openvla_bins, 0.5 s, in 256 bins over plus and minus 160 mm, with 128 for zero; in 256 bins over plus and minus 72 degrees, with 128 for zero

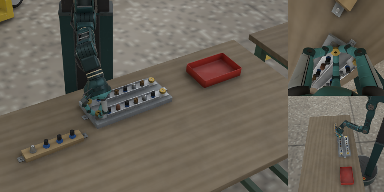R -173 61 1806, -4 78 63, -57 -54 62, 19, tips 0 -18 150, 14 8 151, -16 9 151. Base. Camera 1229, 4 -78 -63

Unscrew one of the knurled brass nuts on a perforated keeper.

128 128 127 132 52 67 7 128 127 128 131 130 130 124 130 130 128 128 128
